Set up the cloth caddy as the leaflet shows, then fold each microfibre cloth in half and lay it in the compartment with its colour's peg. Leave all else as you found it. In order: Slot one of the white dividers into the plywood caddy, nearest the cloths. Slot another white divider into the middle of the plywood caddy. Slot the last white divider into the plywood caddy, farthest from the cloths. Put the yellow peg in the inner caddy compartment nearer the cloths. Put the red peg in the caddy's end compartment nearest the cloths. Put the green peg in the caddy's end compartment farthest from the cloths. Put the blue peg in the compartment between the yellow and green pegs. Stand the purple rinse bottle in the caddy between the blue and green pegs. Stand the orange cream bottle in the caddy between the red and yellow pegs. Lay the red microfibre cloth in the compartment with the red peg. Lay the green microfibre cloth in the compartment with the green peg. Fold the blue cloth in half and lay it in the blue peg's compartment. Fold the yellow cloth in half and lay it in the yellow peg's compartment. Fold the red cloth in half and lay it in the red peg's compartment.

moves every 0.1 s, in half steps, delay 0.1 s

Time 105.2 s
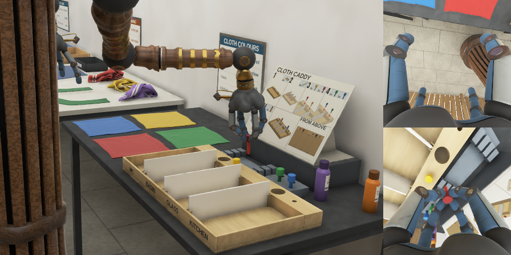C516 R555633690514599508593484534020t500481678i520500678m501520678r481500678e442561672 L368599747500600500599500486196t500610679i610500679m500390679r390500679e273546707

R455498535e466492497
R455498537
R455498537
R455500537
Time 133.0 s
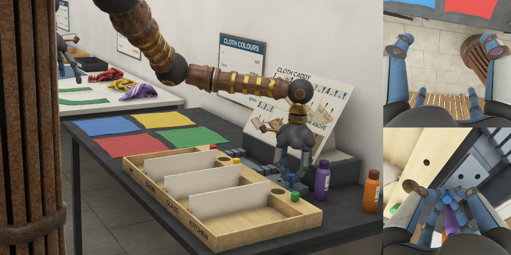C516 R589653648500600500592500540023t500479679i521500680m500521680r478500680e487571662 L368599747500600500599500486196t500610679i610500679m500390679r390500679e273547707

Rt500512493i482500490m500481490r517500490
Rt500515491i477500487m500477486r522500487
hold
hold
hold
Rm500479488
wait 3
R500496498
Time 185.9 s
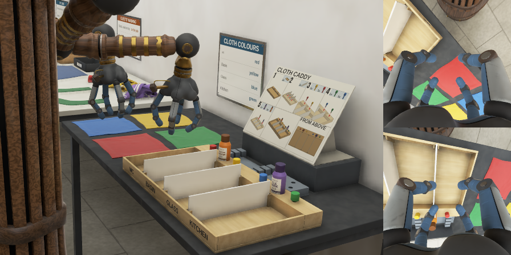C516 R489623681488599511512490599079t500451679i549500679m500549679r450500679e395551659 L435622712515599493412510453080t500550679i549500679m500451679r451500679e325541744

R476508498502468500500 L528506483504528498500
R480504500502474500500 L527506485504526498500
R486502499502482500500 L519504488502518498500
R492502497502488500500 L509502493500510498500
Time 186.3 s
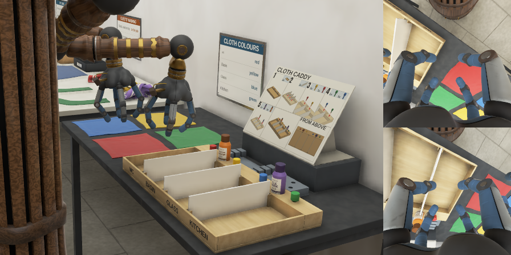C516 R484624682486598510489488599079t500451679i549500679m500549679r450500679e392554655 L441624709515599491405512472080t500550679i549500679m500451679r451500679e334540746

L504500496
hold
hold
hold
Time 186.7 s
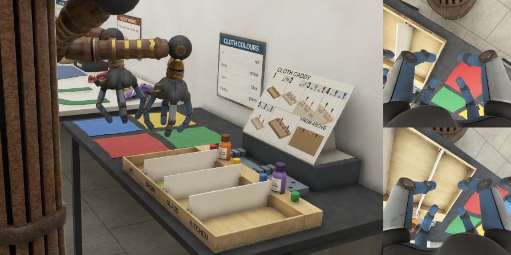C516 R483625682485598510481488597079t500451679i549500679m500549679r450500679e391555654 L443625708515598490403513479080t500550679i549500679m500451679r451500679e335540746

hold
L502500498
L504500498
hold
hold
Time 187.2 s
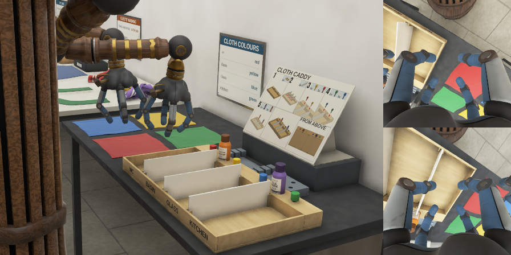C516 R483625682485598510482488597079t500451679i549500679m500549679r450500679e391555654 L443625708515598490403513479080t500550679i549500679m500451679r451500679e335540746

hold
B500501499
B501505497
R500500498 B503512494
B505518490
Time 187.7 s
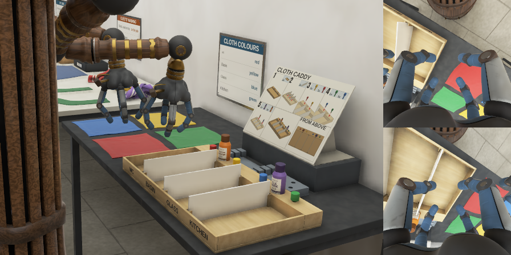C516 R483625682485598510482487598079t500451679i549500679m500549679r450500679e391555654 L443625709515598490403513480080t500550679i549500679m500451679r451500679e335540747

B507523487
B508529485
B509534482
B510538479
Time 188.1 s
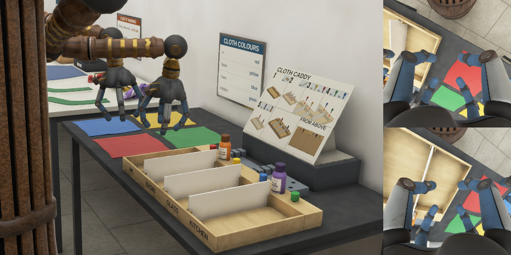C516 R478625688486598511486487598079t500451679i549500679m500549679r450500679e386555662 L440625716514598490402513484080t500550679i549500679m500451679r451500679e334540757

B512542476
B513546474
B514549473
B515552471
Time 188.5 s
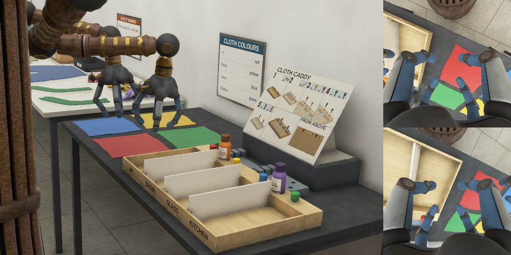C516 R472625696487598512494487599079t500451679i549500679m500549679r450500679e379555677 L436625727514598489401513491080t500550679i549500679m500451679r451500679e334540776

B516554470
B516556469
B516557469
B516557468
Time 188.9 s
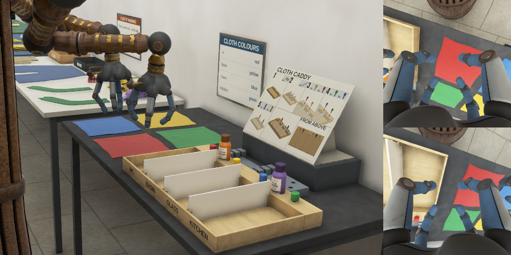C516 R466625706488598513502487599079t500451679i549500679m500549679r450500679e371555698 L433625740513598487401513500080t500550679i549500679m500451679r451500679e335540800

L500498496 B516556468
B516555469
B516554470
B515553471
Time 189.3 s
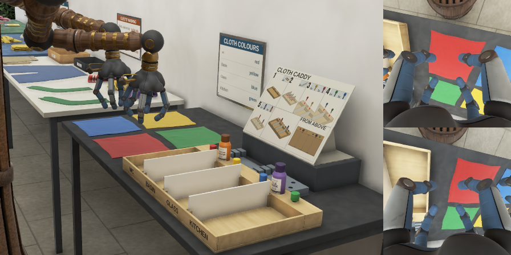C516 R460625719489598514512488599079t500451679i549500679m500549679r450500679e365555720 L431625756511598486401513509080t500550679i549500679m500451679r451500679e339540825

B514550472
B513546474
B512542476
B511539479
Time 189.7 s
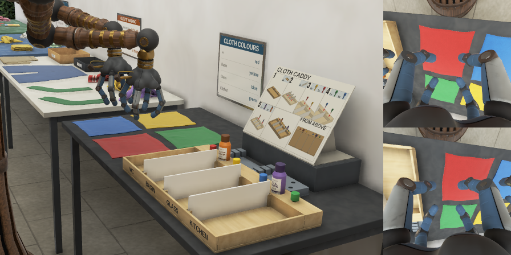C516 R456625732490598515521488597079t500451679i549500679m500549679r450500679e361555739 L430625772510598485403513519080t500550679i549500679m500451679r451500679e345540846

B509534481
B508529484
B506524487
B505518490
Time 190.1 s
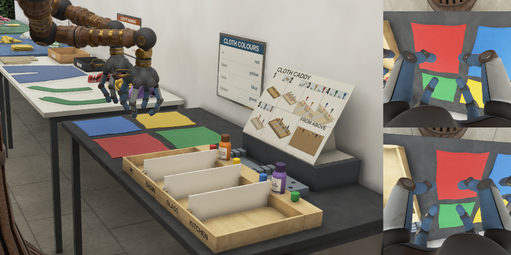C516 R454625739491598515526488596079t500451679i549500679m500549679r450500679e360555753 L430625780509598485404513524080t500550679i549500679m500451679r451500679e350540861

B503512493
B502506496
hold
hold
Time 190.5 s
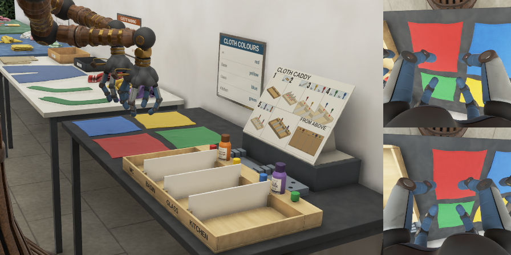C516 R453625742492598515529488595079t500451679i549500679m500549679r450500679e359555759 L430625783509598484404513526080t500550679i549500679m500451679r451500679e352540867

hold
hold
hold
R498506500 L500504498
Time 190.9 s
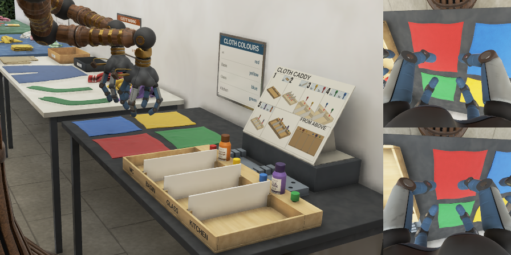C516 R454625741492598515528487595079t500451679i549500679m500549679r450500679e359555758 L431625783509598485404513526080t500550679i549500679m500451679r451500679e352540867

R500514498 L501512494
R500526500 L503526492
R498536502 L505538491
R498546504 L505546491
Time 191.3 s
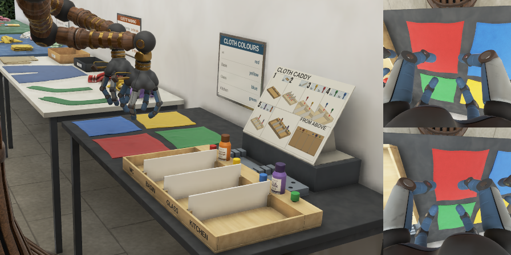C516 R453629742491598515528488595079t500451679i549500679m500549679r450500679e359557758 L431629782509598484404513526080t500550679i549500679m500451679r451500679e353542866

R498552504 L505550493
R497554508e499514492 L505554491500502500500e509526487
R497554506e499512494 L507554491e511524487
R499554506e499516490 L507554489e511528485
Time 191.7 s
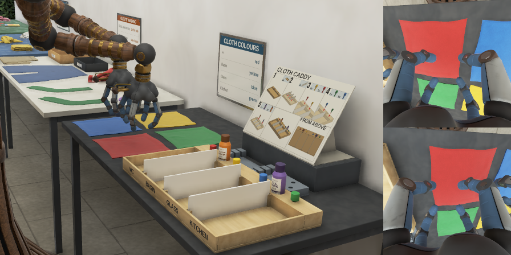C516 R453641744491598515528488595079t500451679i549500679m500549679r450500679e358561756 L433641781508598484404512527080t500550679i549500679m500451679r451500679e354548863

R499554506e501518490 L507554489
R496554504 L505554491
R496552504 L503552494
R498548502 L502546496502500500500
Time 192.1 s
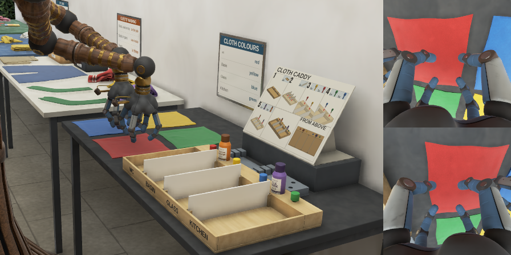C516 R453654746491598515529488595079t500451679i549500679m500549679r450500679e358564753 L435654780508598484404512527080t500550679i549500679m500451679r451500679e356555859

R500540500 L500542496
R500528498500502498500 L502528496
R498516496 L500516496
R498506496500500500500 L498506498
